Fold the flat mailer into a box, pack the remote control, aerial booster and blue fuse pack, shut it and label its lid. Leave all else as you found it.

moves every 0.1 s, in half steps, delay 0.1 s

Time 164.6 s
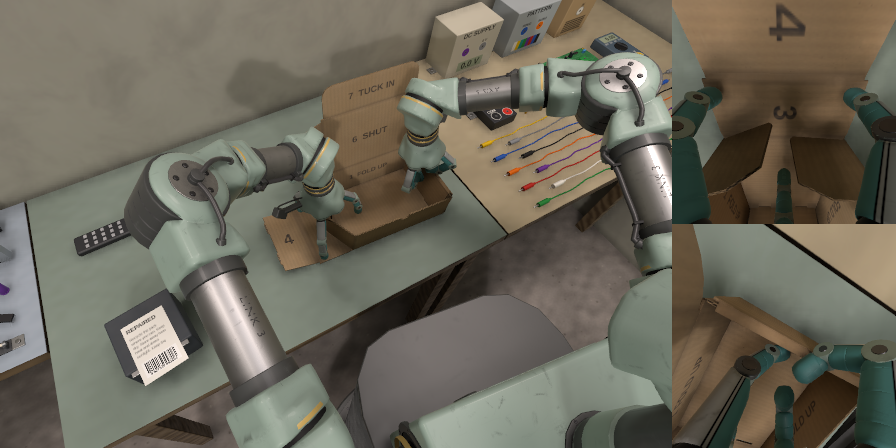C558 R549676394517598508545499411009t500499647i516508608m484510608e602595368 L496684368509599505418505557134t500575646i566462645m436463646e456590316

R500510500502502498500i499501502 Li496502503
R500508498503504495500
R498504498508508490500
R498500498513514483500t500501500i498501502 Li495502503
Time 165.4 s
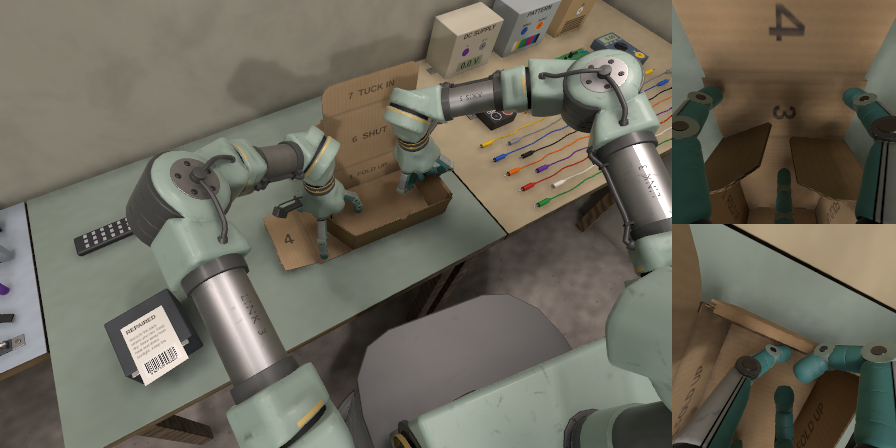C558 R549676394531594515533505406009t500500647i515510610m484510608e593593367 L496684368508600504418505556134t500574647i566462647m436463646e456589316

R497504495526542486500 Li493503502
R497506497526542490500
R497508497525540490500i501500499
R497510497523538495500 Li492503502
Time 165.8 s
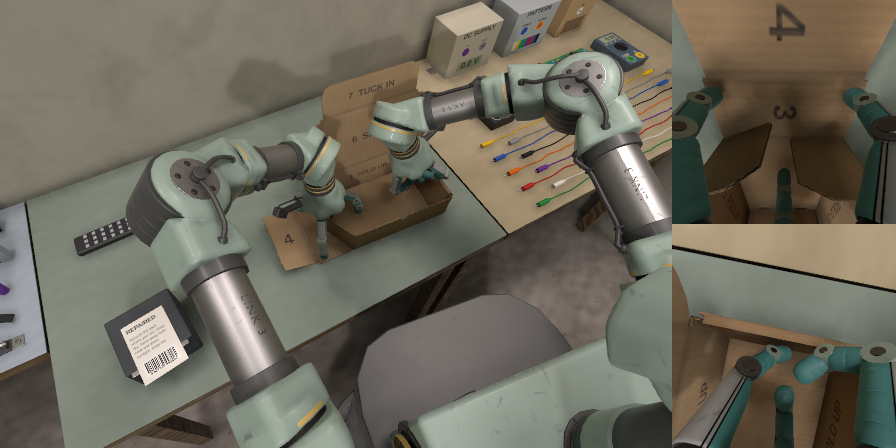C558 R549676393541589520511517402009t500501646i515510609m484510608e586593366 L496684368508600504418505557134t500574647i566462646m436463646e456589316

R497512497522538499500t500499500 Lt500501500
R495514497521540503500 Li492503503
R496516499520538506500
R494520499516530507500t500498501 Li491504503
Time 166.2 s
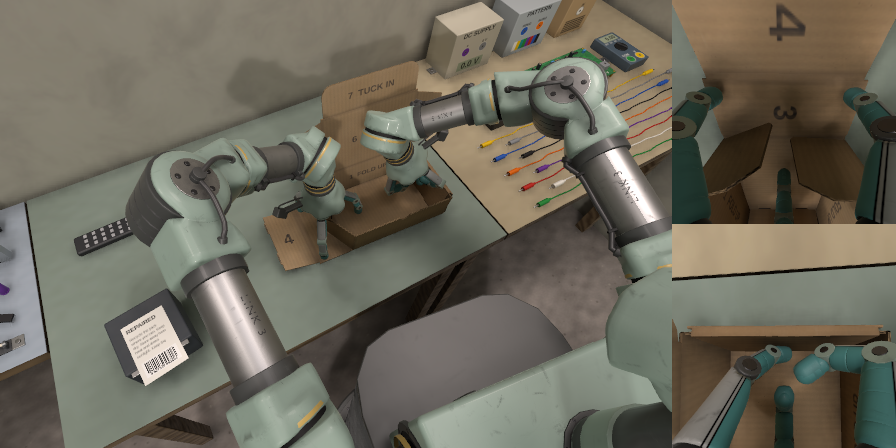C558 R548678393545587521491528404010t500501646i516510609m484510608e583596365 L496684368508600504418505557134t500575647i566462646m436463646e456589316

R495522497511520504500 Li491504503
R495520497
R496516499t500498501 Lt500500501i490504504
R498514498
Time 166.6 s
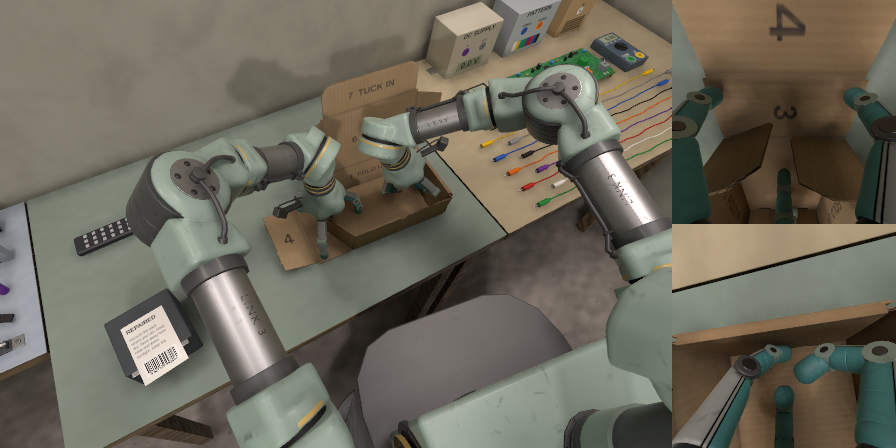C558 R548681392545587521482532407009t500501646i516510609m484510608e582598366 L496684368509600504418505557134t500575646i566462646m436463646e456589316

R500512500t500498501
R502510502
R507506505 Li490504503
R510502506 Li489504503
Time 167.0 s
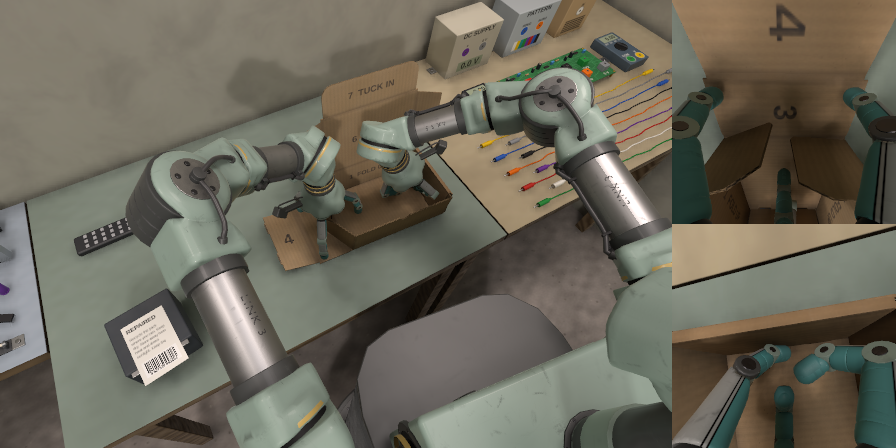C558 R548683392545586521482532407009t500500646i516510609m484510608e582600366 L496684368508600504418505557134t500575647i566462647m436463646e456589316

R514500507
R516498507t500498502 Li489505503
R518496508
R520492508 Lt500501500i489505503
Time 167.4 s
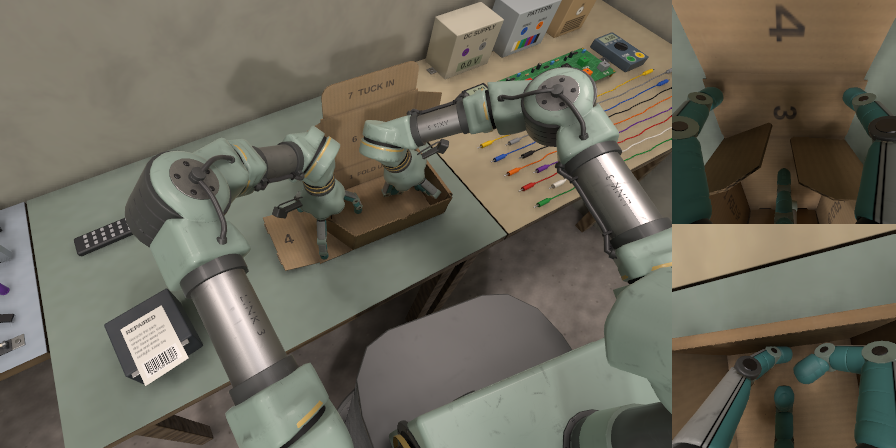C558 R549683393545587521482532407010t500502645i516510609m484510608e583600366 L496684368509600504418505557134t500574647i566462646m436463646e456589316

R520490508t500495503
R520490508t500494503 Li488506503
R521490510500502500500
R523490511
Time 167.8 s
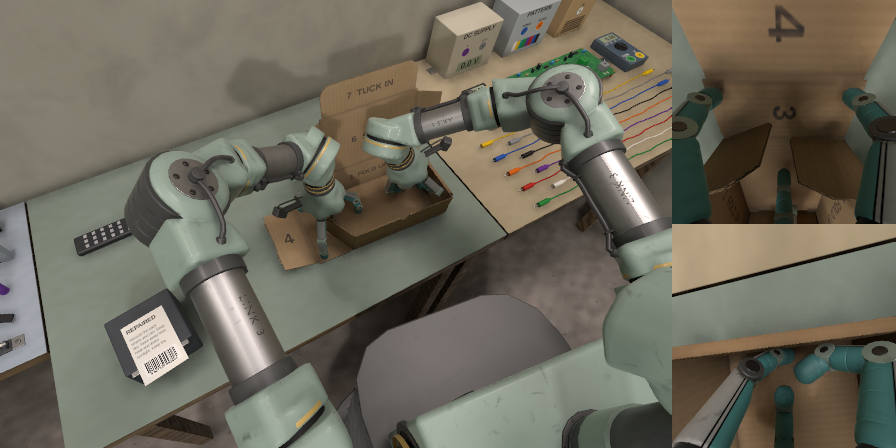C558 R550682393545587522483532407012t500505645i516510609m484510608e584598366 L496684368509600505418505558134t500574647i566461646m436463646e456589316

R523490511t500491504 Lt500502499
R521492510
Li487508503
Rt500488506i501499499 Li487508504
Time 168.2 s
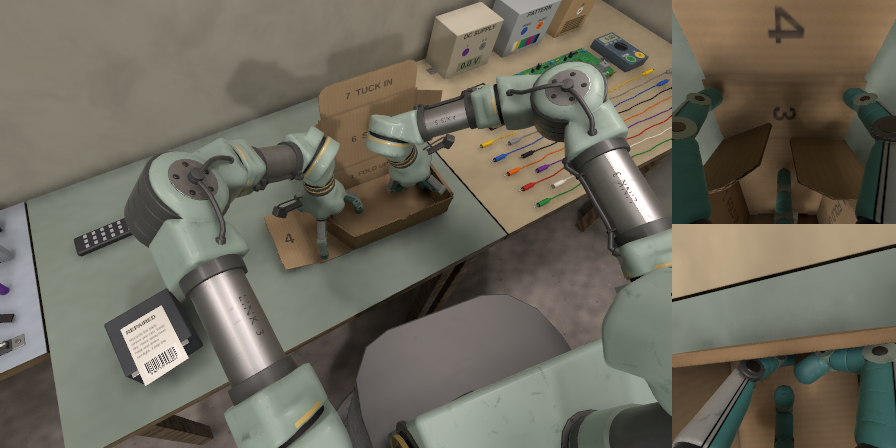C558 R551681394545587522483532407013t500507643i516510609m484510608e586597366 L496684368509599504419505558134t500574646i565461646m436463646e456589316

R516500509t500487506 Li487509504
R514508507t500486507
R514514507t500485507
R514518507t500484507 Li487510504
R512518508t500484507 Lt500501501i487510505
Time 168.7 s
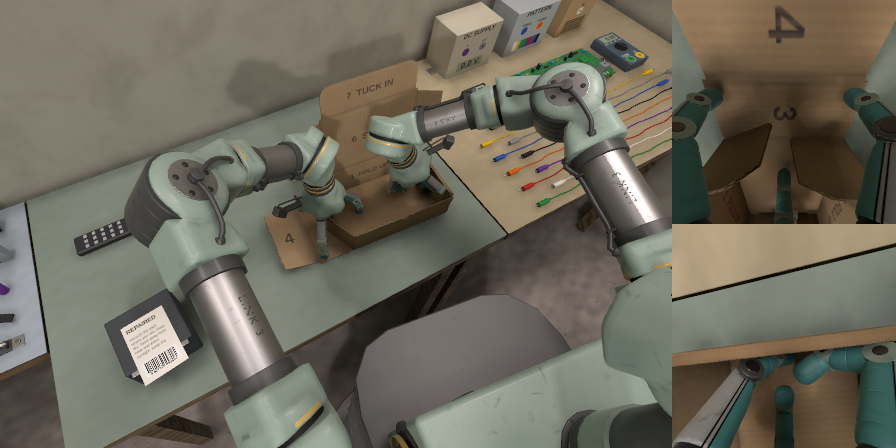C558 R551682394545587521483532407012t500505645i517509608m484510608e585598367 L496684368509599504419505558134t500575646i565461646m436463646e456589316

Rt500483507
Rt500483507
Rt500483507 Li487510504
Rt500483507
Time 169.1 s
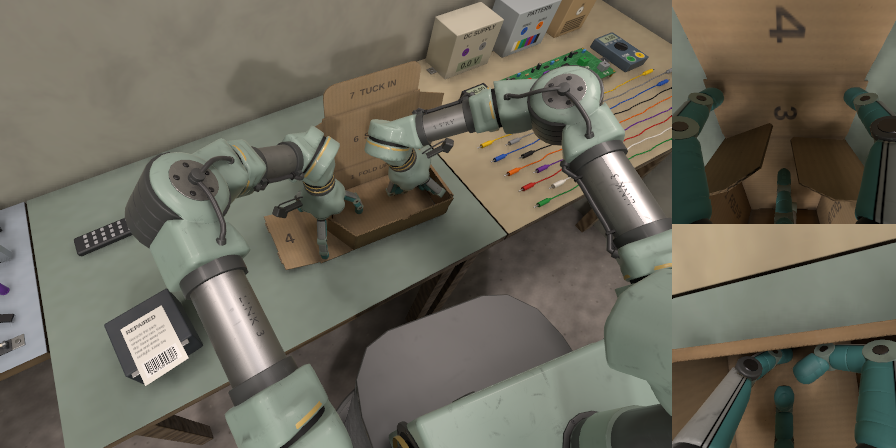C558 R551683393545587522483532407010t500502646i517509608m484510608e585599367 L497684368510599504419505558134t500575647i565462647m436463646e456590316

Rt500483506 Li487510504
hold
R510504506
R504500501500504500500 Li487511504
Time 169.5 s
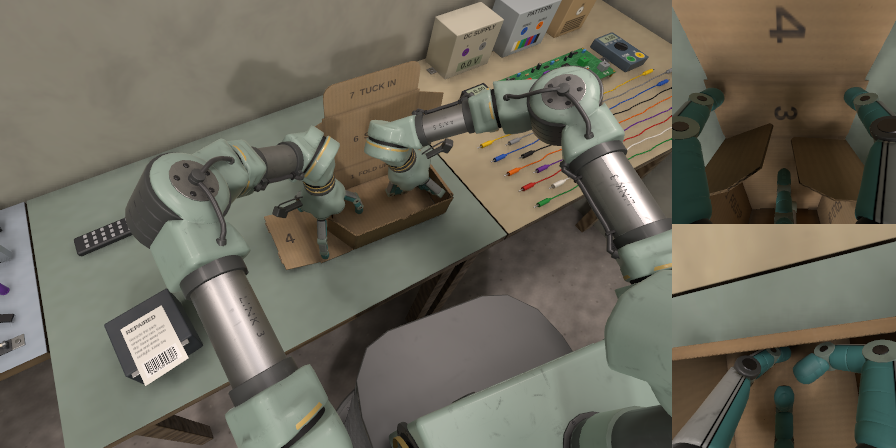C558 R551683393545587522483532407009t500500647i517509608m484510608e585599367 L497684368510599504419505558134t500575647i564462647m436463646e457590316

R498492498498504500500 Lt500500501
R495484497498502500500
R494476499496496499500t500488504
R498472500493488497500t500489504 Lt500499500i488511503
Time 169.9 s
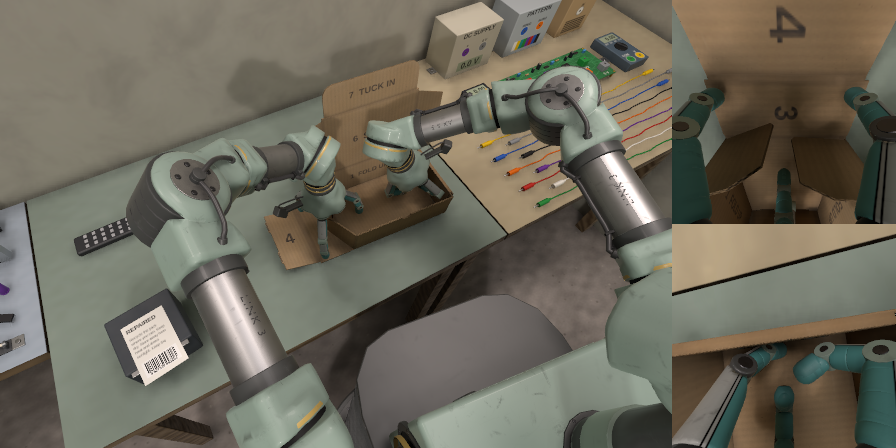C558 R550682392545587521482532407014t500493649i517509608m484510608e584598366 L497684368509600504418505558134t500576647i564462647m436463646e457589316

R498466502489482496500t500494502
R501462504487476495500t500497501
R501466506484472493500t500499501
R503476505484468491500t500500501 Lt500498501
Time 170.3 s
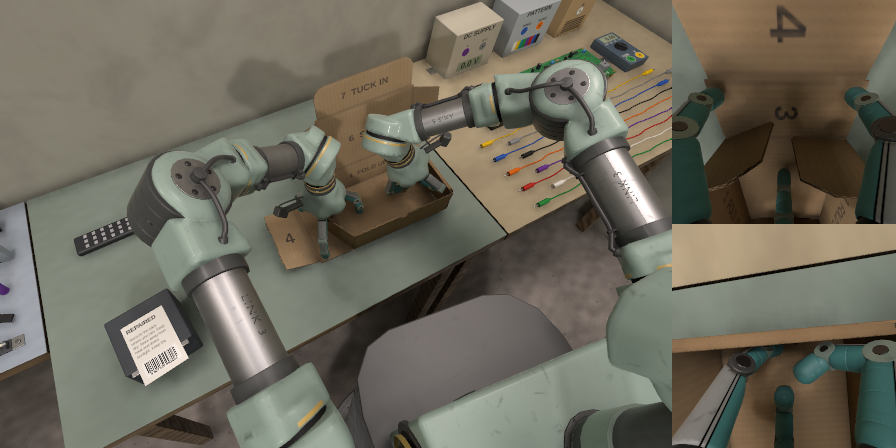C558 R549678392545587521490528404015t500491650i517509608m484510608e584595366 L497684368509600504418505558134t500576646i565462646m436463646e457590316

R503486505481462490500t500501500
R503490505477458491500t500502499i501499501
R501494504475454489500t500500499 Lt500497501i488512504
R497494505475454489500t500506497
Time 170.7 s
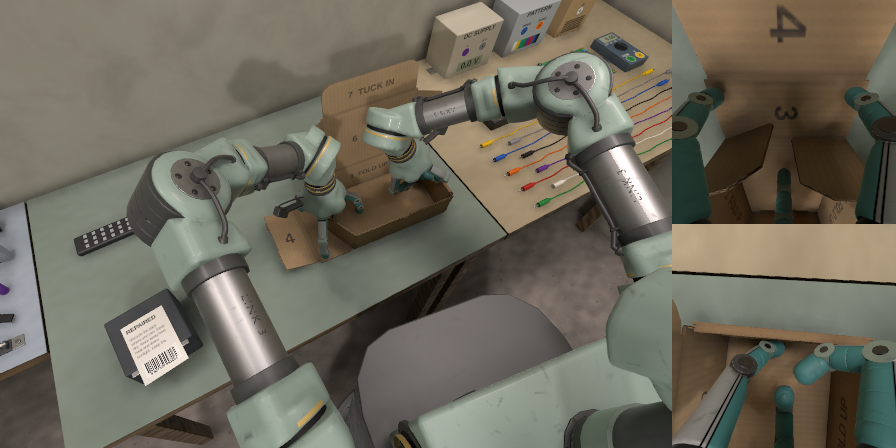C558 R550676393546587521509519402014t500493650i516509608m484510608e584592365 L497684368509600504418505557134t500576646i565462646m436463646e457589316

R497494503477456489500t500507497
R497494503479460490500
R498496500482466492500 Lt500496502
R498498502487474495500 Li487512504
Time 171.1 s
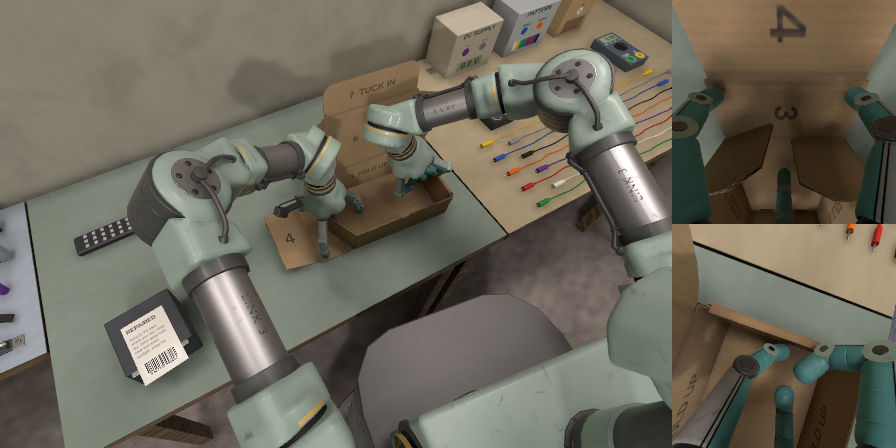C558 R550675393546587520535503407009t500499647i517509608m484510608e583591364 L497684368509600504418505557134t500576646i565462646m436463646e456589316

hold
hold
Lt500496501
hold
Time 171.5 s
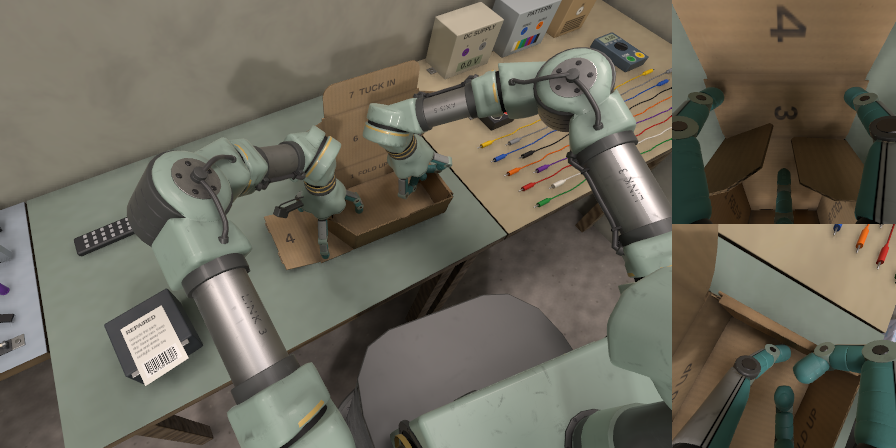C558 R550675394545587521544499410009t500500647i517509608m484510608e583590364 L497684368509600504418505557134t500575647i565462646m436463646e456589316

R498498498
Lt500495501
Li486512504
hold
R496498499 Li486513504
hold
Lt500495502
hold
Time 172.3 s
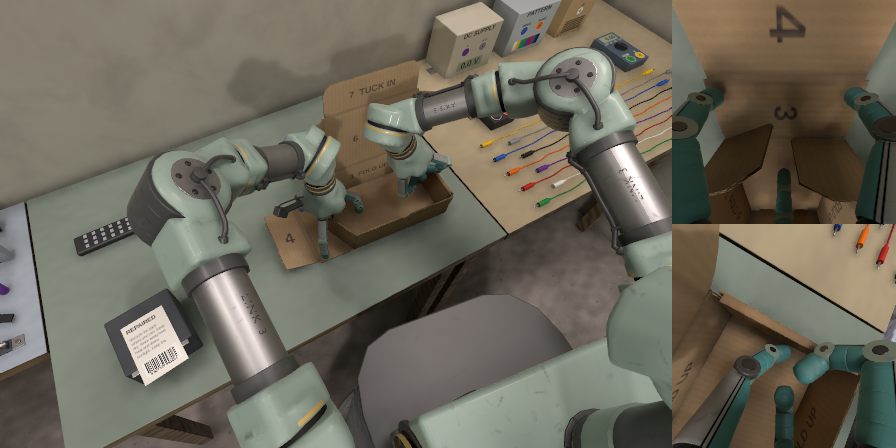C558 R550674393545587521544499410009t500500647i517509608m484510608e582590364 L497684368509600504418505557134t500575646i565462646m436463646e456589316

hold
R501502504500498498500 Lt500494502
R506506509
R511508512500496498500 Li486514504
R513510511500498500500
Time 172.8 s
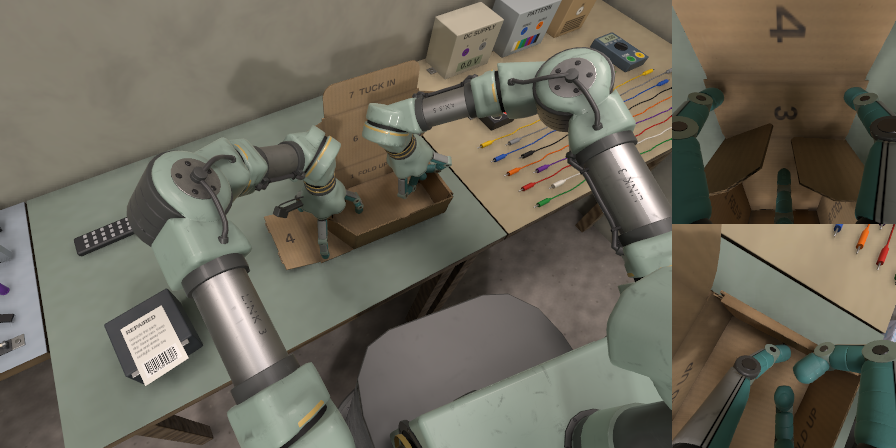C558 R550675394545587521544498410009t500500647i517509608m484510608e582590364 L497684368509600504418505557134t500575647i565462646m436463646e456589316

R510512506
R507516505
R507522503
R507524503
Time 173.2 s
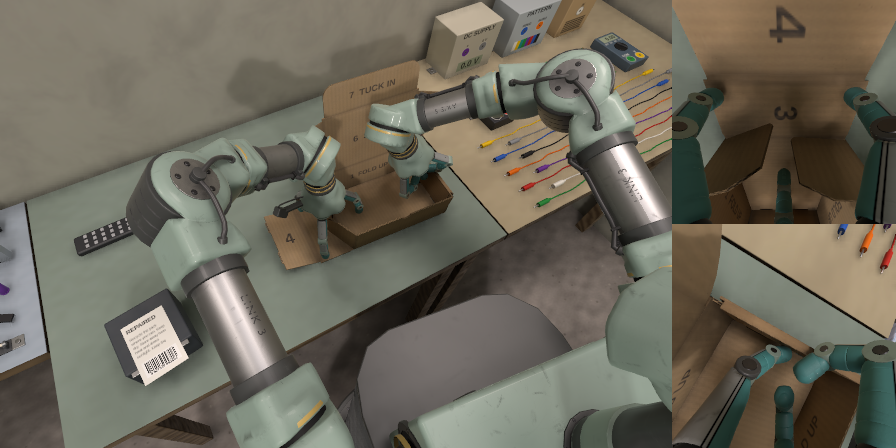C558 R551676395545587521545498411010t500502645i517509608m484510608e583592365 L497684368509599504418505557134t500575647i565462646m436463646e456589316

R507526503t500497502 Li486515504
R507532503 Lt500493501
R507536503t500496503
R507540503i498501501
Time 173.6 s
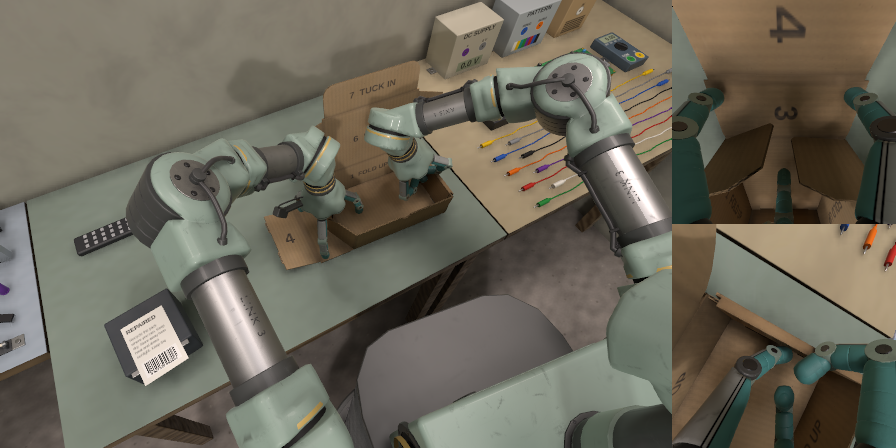C558 R551678395545587521545499411011t500502645i519509606m484510608e583593365 L497684368509599504418505558133t500575646i564462646m436463646e456590316

R507538505t500496503i497501504 Lt500493502i487515504
Ri495501505
Rt500496502i494500507
Ri493500507 Lt500494502
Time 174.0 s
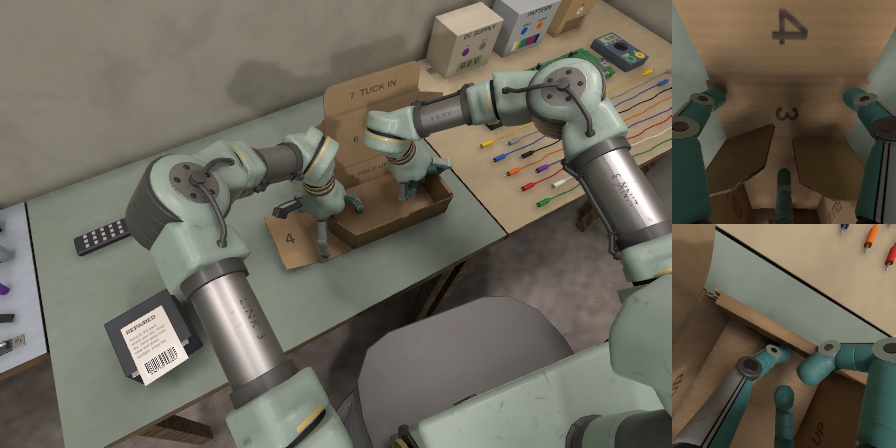C558 R550679395546586521544498410012t500501647i521509604m484510608e582594365 L496684368510599504418506557132t500574646i563463647m436463646e456590316

Ri492500507 Li488515504
Rt500497501i492501507 Li489515504
Ri491501508 Lt500495502
R509534504i490501508
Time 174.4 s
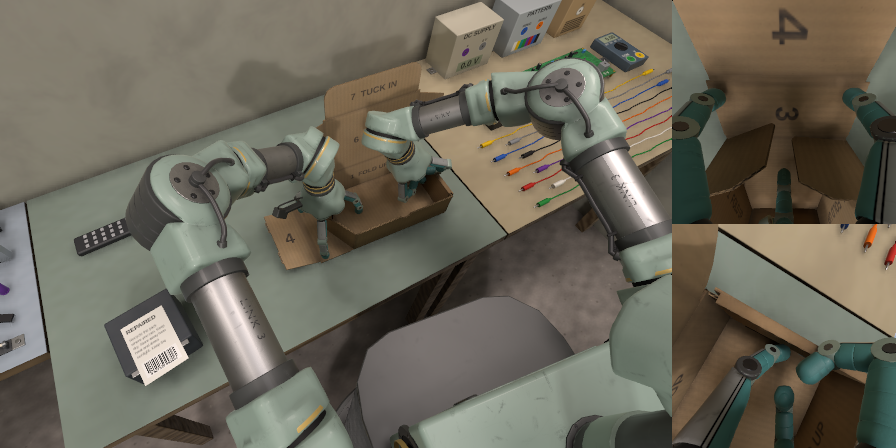C558 R550679395547586521545498410012t500499647i520509605m484510608e581594365 L496684368510599504418506557132t500574647i563463647m436463646e456590316

R509538504
Rt500499500i490501507 Li490514503
R507538503i491503508
R505520503i490503506
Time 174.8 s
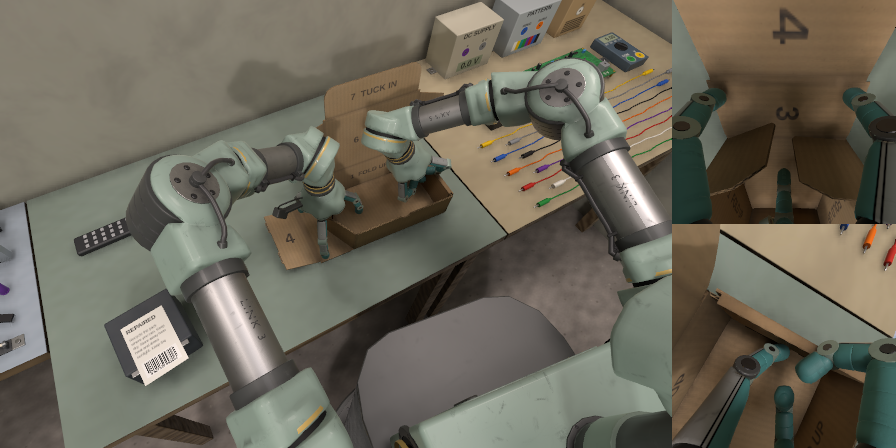C558 R550679395547586522545498410012t500498647i519509606m484510608e581594365 L497683368510599504418506557132t500574647i563463647m436463646e456590316

R502500500t500501500
R497486497i489502506 Li491513503
R490476492t500502499i489501505 Lt500495501
R477472487i491501504
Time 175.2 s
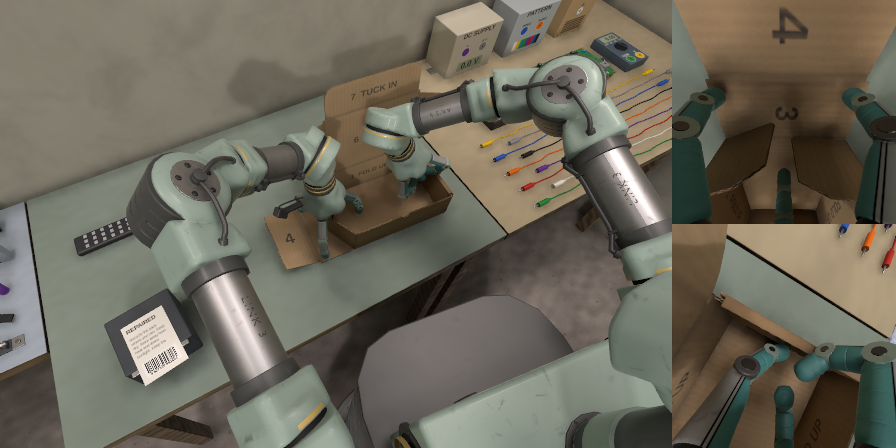C558 R550677395546586521545497411008t500499647i512511613m484510608e581592364 L497684368509600504417505556132t500573647i564463647m436463646e457589316

R463472482i494501502 Lt500496501
R456476479i503498499
R459484480i507498497 Lt500497501
R468490487i508498496 Li490513503
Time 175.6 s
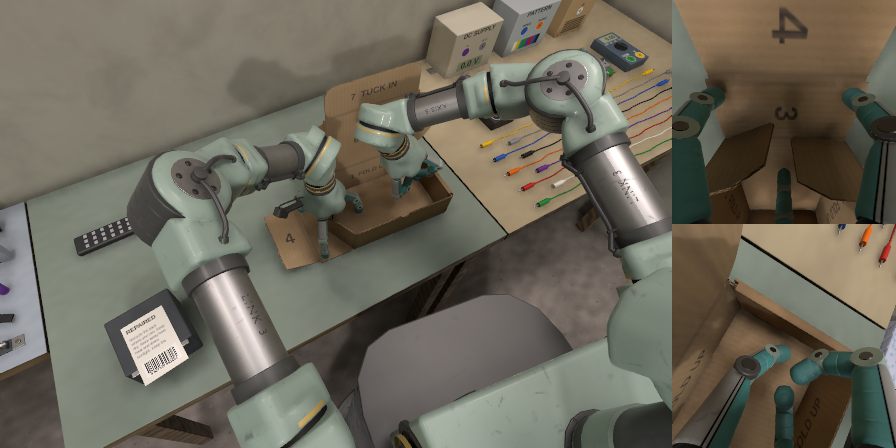C558 R544673392545587521545498411006t500500646i510510613m484510608e578590363 L497684368509600504417505556132t500574647i565463647m436463646e457589316

Ri506500498
R491498496i504500497 Lt500497501
Ri502500497
Lt500497501
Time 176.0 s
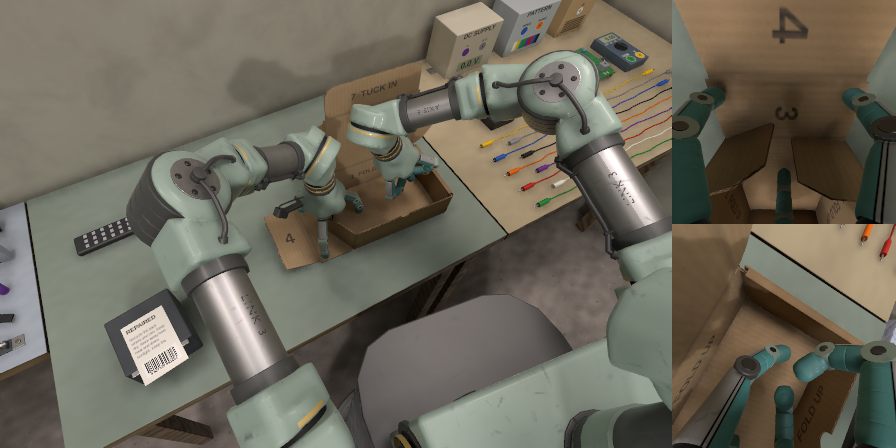C558 R542673391545587521545498411009t500500646i517509609m484510608e576590362 L497684368509600504417505556132t500574647i564463647m436463646e456589316

hold
Lt500498501i490512503
hold
R500500502
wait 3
Li491511503
hold
hold
R500500502497500505500
R503500503494500510500 Lt500498501
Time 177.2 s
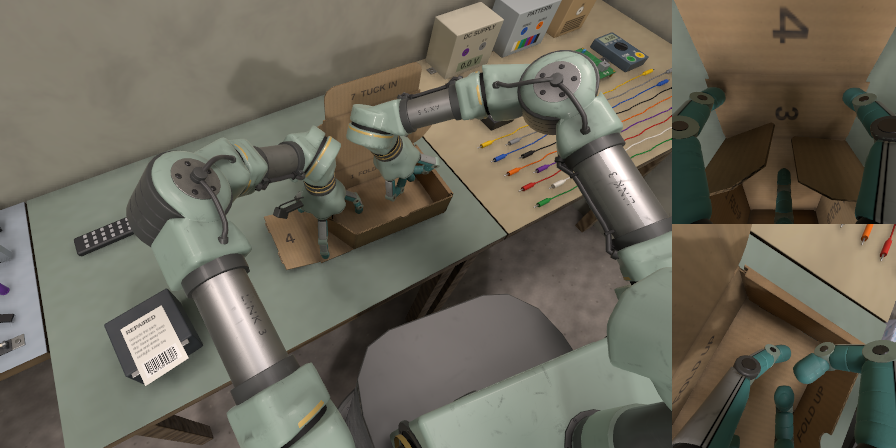C558 R542673391545587521545498411009t500500646i517509608m484510608e576590362 L497684368509600504418505556132t500574647i564463647m436463646e456589316

R507498505490500521500
R511498506486500530500 Lt500499501
R514498507484500536500 Li491510503
R516498509480500541500
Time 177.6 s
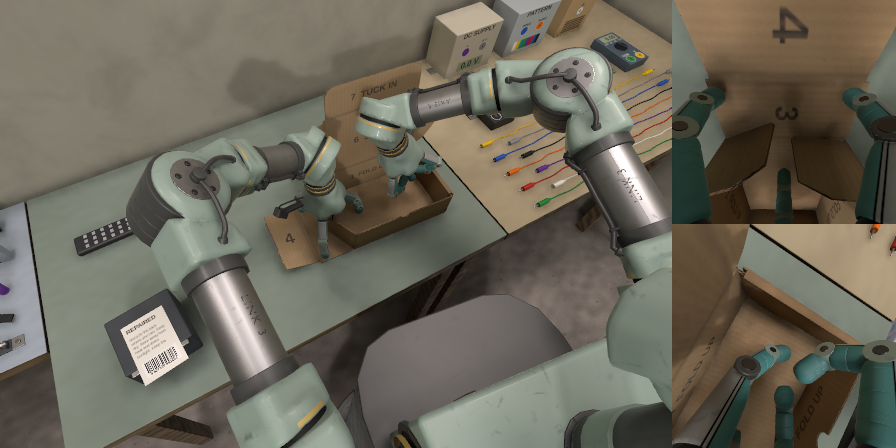C558 R543673391535592516545499411009t500500646i517509608m484510608e586590365 L497684368509600504418505556132t500574647i564463647m436463646e456589316

R516498509479500544500
R516496509477500546500 Lt500499501
R516496509478500548500
R519496510478500548500
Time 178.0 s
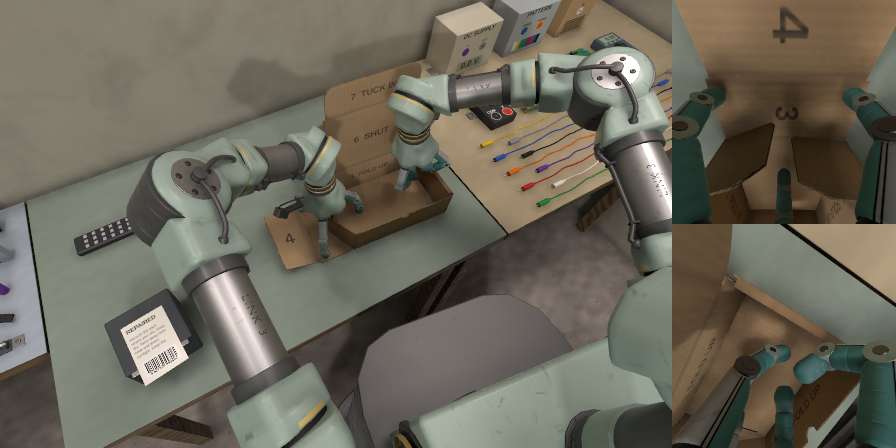C558 R545673392516598507545499411009t500500646i517509608m484510608e599593368 L497684368509600504418505556132t500574647i564463647m436463646e456589316

R518498508479500546500 Li491509503
R516498509481500543500
R512498508484500536500
R510498506488500527500
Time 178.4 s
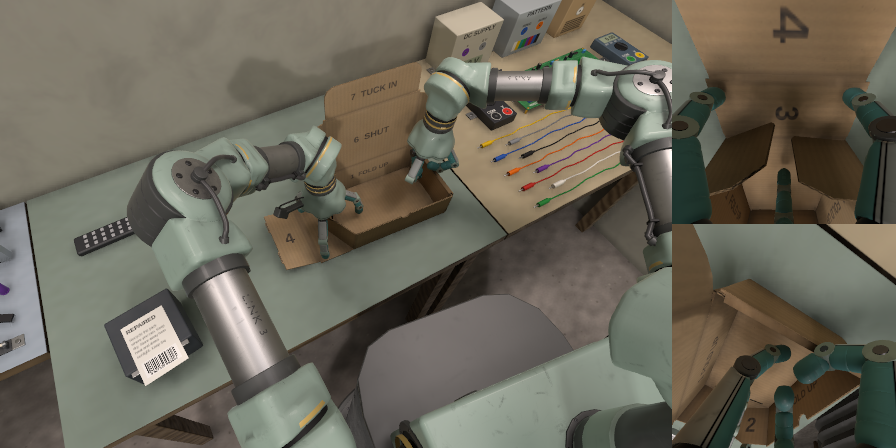C558 R548672393491600496545500411009t500500646i517509608m484510608e615599368 L497684368509600504417505556132t500574647i564464647m436463646e456589316

R510502506492500520500
R510508506495500513500 L495530497i491508503
R510516506 L493520497
R508522507 L493508497t500500501
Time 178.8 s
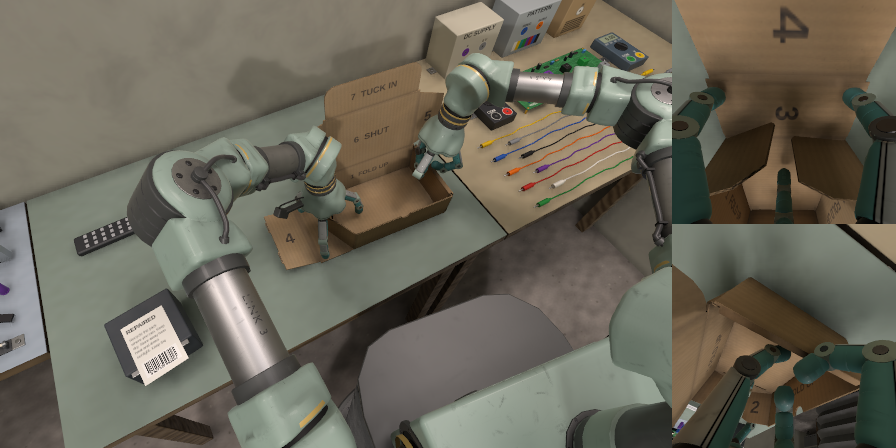C558 R549673394477597490545501411009t500500646i517509608m484510608e624604368 L497684368509600504417505556132t500574647i564464647m436463646e456589316

R505526503498500500500 L494494499t500499500
R502524500 L496478501504502491500t500500499
R500518498 L503460503507502486500t500501499
Ri501500502 L511442506509502484500i496504501
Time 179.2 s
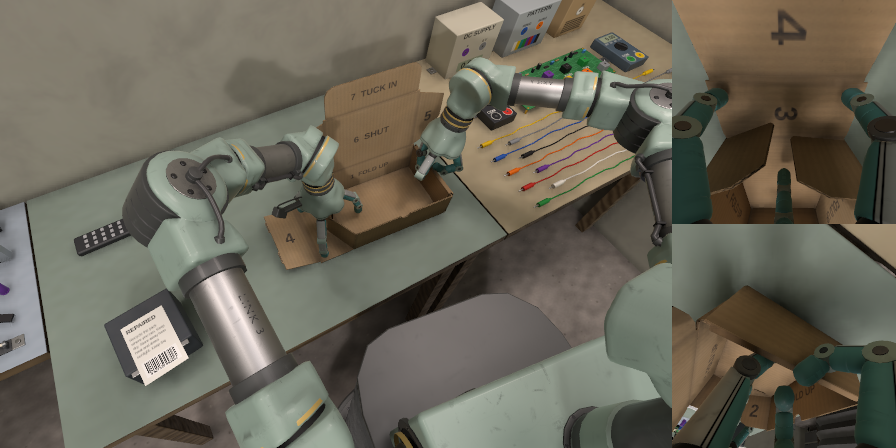C558 R550676395476596489545501411009t500500646i516510605m484510608e625606368 L496683368511599505418506557127t500573647i559469649m436463646e454588314

Ri501499502 L522436507510502481500i505495498
Ri501499503 L529442512508500482500i507493497
L539456518507500484500i507493498
Rt500500501i501499505 L548472520
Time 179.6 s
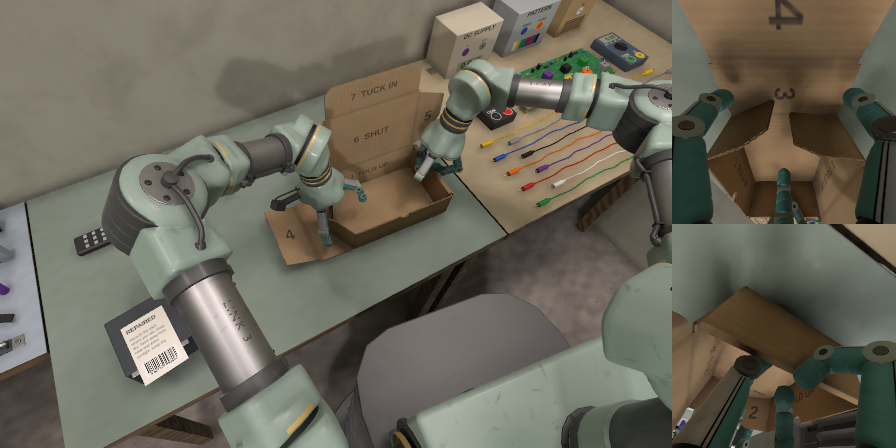C558 R550676395476597489545501411009t500500646i516510603m484510608e625606368 L500674370520598509419511558130t500574647i561466647m436463646e451586312

L552486523
Ri501499506 L557494524502500498500
Ri501499507 L557498524
Rt500501499 L559498526
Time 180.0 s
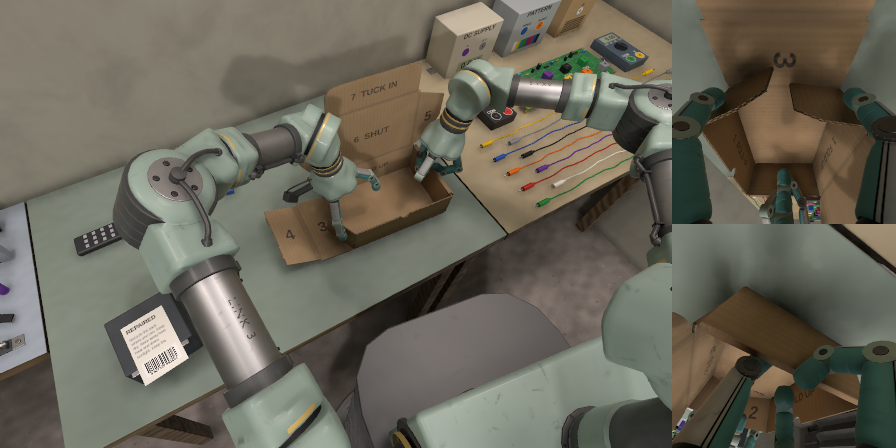C558 R550676395476597489545501411009t500499648i516510603m484510608e625606368 L508671374523597510420513558133t500574647i565463647m436463646e457587315

Ri502499508 L561498525
Ri502500508 L563498527i498498500
Ri502500509 L561498525i496497500
Ri502500510 L550500522i497496499
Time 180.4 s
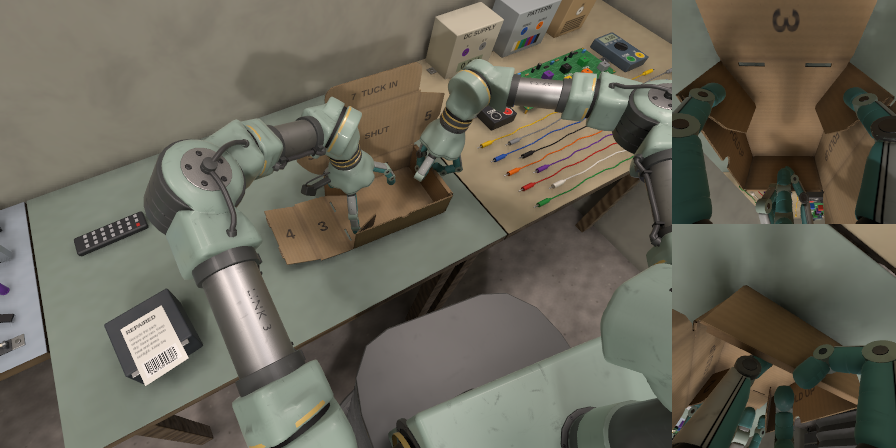C558 R550676395476597489545501411009t500500647i516509604m484510608e625606368 L516671378523597511420513558132t500574647i565466647m436463646e464588320

Rt500501499i503500510 L523500509i499496499
Ri503500511 L493498495i500496499
Ri504500512 L468498485t500501500i501495499
L454498477
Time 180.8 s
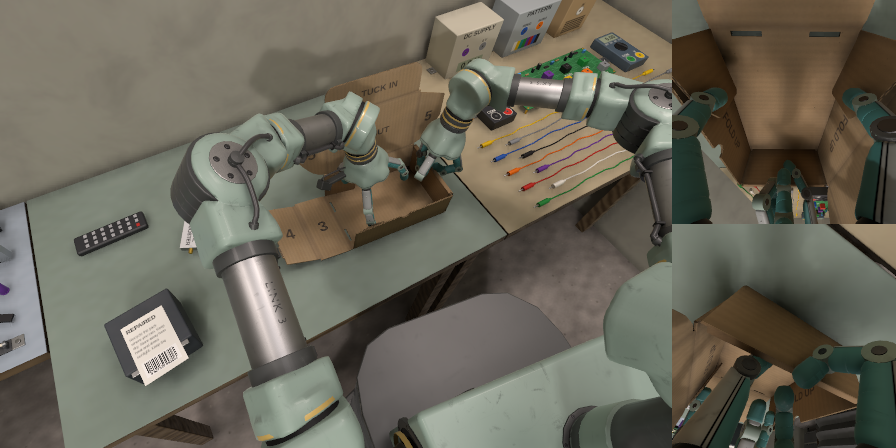C558 R550676395476597489546501411008t500500646i515509605m484510608e625606368 L520671380523597511420513558130t500574647i562464647m436463646e465588321

Ri505501513 L449498474i503496499
Rt500501500 L447498475i504497499
Ri506502513 L447498475
Ri507502514 L447500475t500502499i504498499
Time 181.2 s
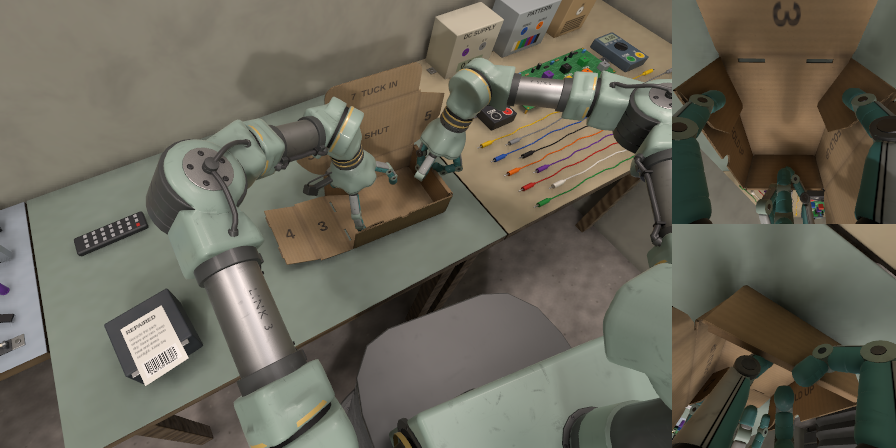C558 R550676395477597489546501411008t500500646i515509606m484510608e625606368 L513671376523597511420513558132t500574647i563462646m436463646e459587317

L452500476
Ri507502514 L458498479t500501500i501501500
Ri508502514 L470498484t500499500i499502501
hold
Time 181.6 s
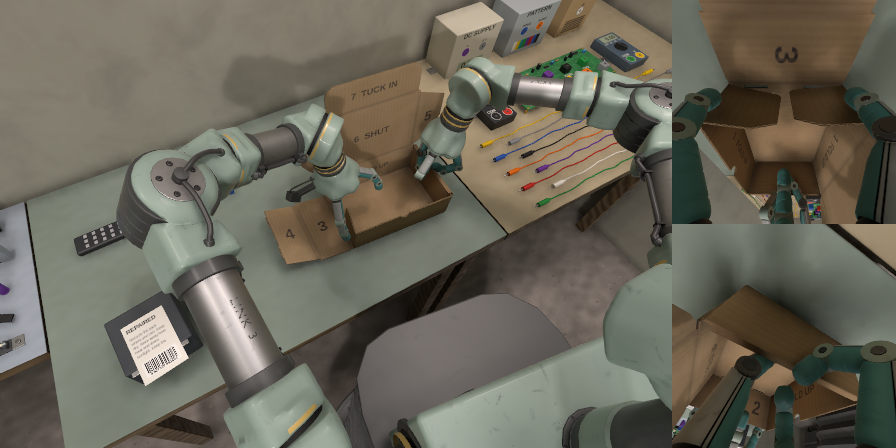C558 R550675395477597489545501411009t500500647i516509608m484510608e624606368 L505671372523597511420513558135t500576646i566460646m436463646e453587313

hold
Li500501500
Ri508503513 Li500501500
Ri509503513
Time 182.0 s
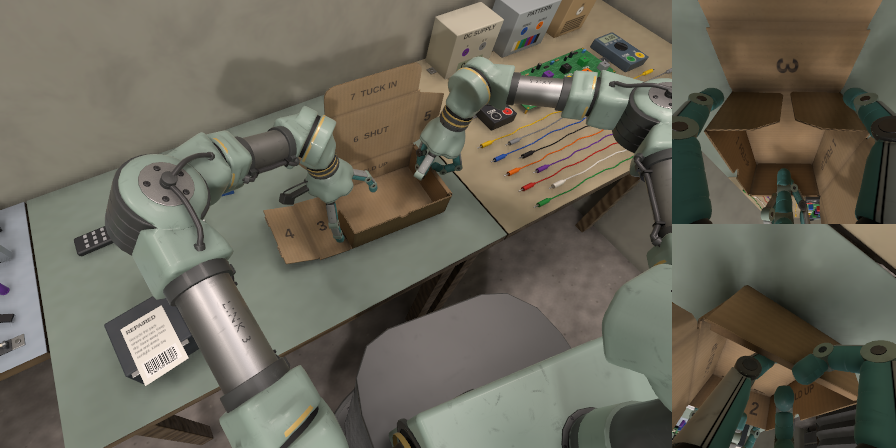C558 R550675395477597489545501411009t500501647i516509608m484510608e624605368 L504671372523597511420513558133t500574646i565462647m436463646e452587312

hold
Rt500499500
L498500500
hold
Ri509504513
Ri510504513
hold
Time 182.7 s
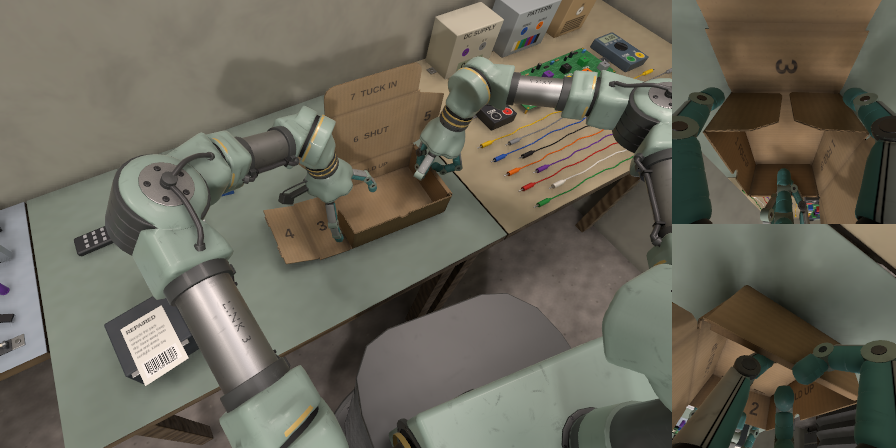C558 R550675395477597489545501411009t500500646i516509608m484510608e624605368 L503671372523597511420513558133t500574646i565463647m436463646e452587312

hold
L491492496
Rt500500501 L479484490
L460470484
Ri510504513 L443460476500502500500
L425458467503502493500
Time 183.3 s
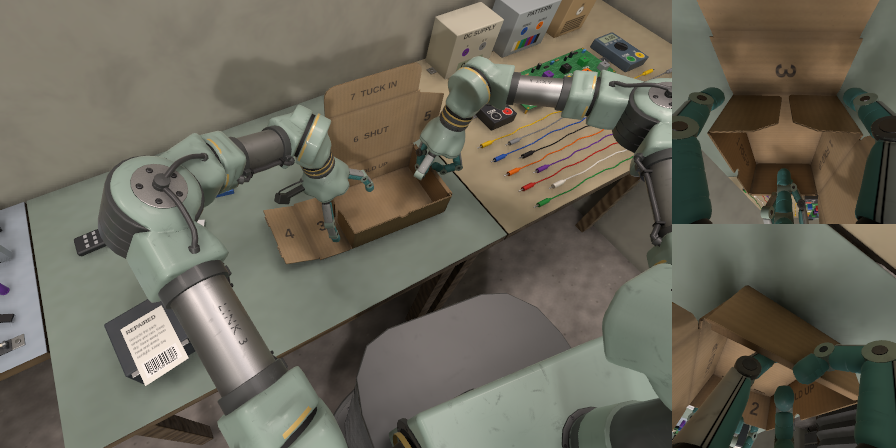C558 R550675395477597489545501411009t500500647i516509608m484510608e624605368 L500669371523597511420513558133t500574646i565463647m436463646e449585309

L414464462505500487500
L404474456508500480500e411514411
Rt500500499i510504513 L397486453511498475500
L393492450512498471500
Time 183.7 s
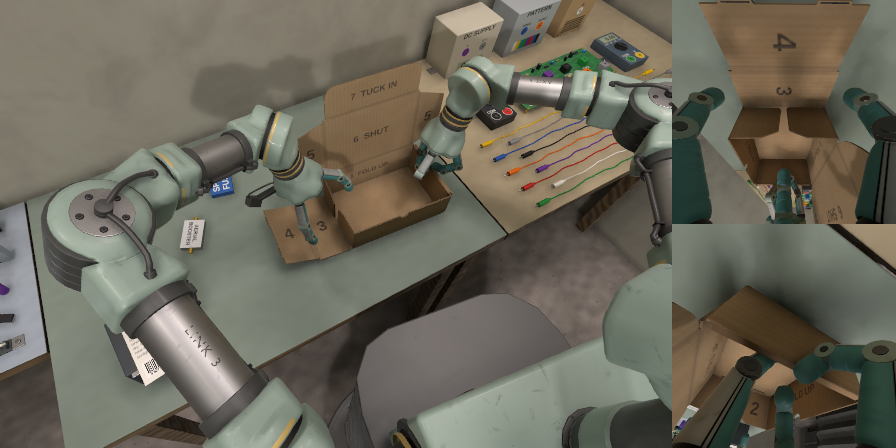C558 R550675395477597489545501411009t500500647i517510609m484510608e624606368 L487663365530594514421517559133t500574646i565463647m436463646e436586296

R503518495 L389496451513496468500
L392500454512496471500
L399502459509496475500
L421504468506498482500
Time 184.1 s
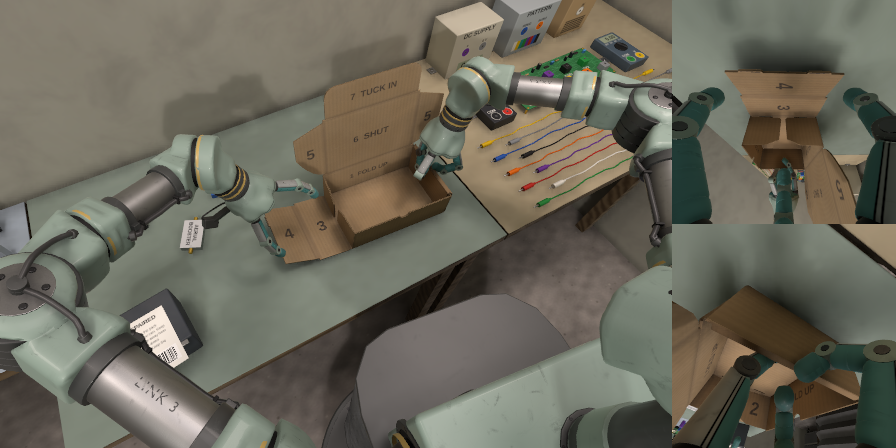C558 R550675395477597489545501411010t500500646i517509609m484510608e624606368 L470663358544587521423525559133t500574646i565463647m436463646e422594279

Ri508504512 L443502476505500487500
L468502487
L484500493501500496500
Ri507504512
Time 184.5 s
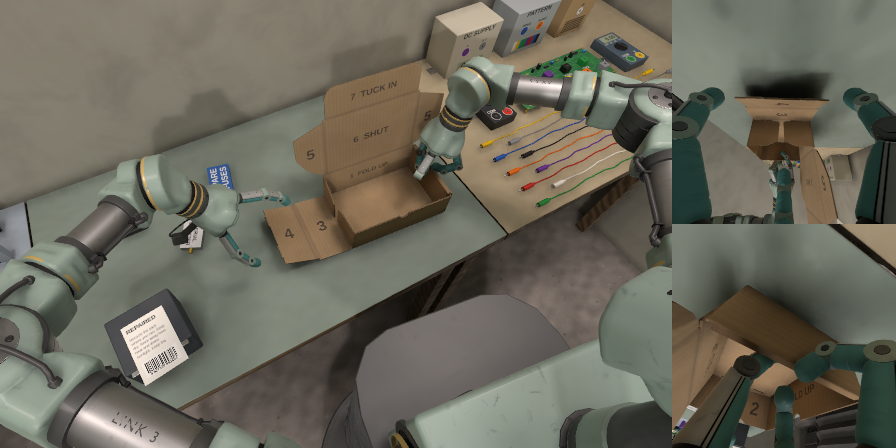C558 R550675395477597489545501411010t500500646i517509609m484510608e624606368 L461663354551583523425529559133t500574646i565463647m436463646e419598273

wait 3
Rt500500501
Ri507504511 L504498501
Ri506504511
hold
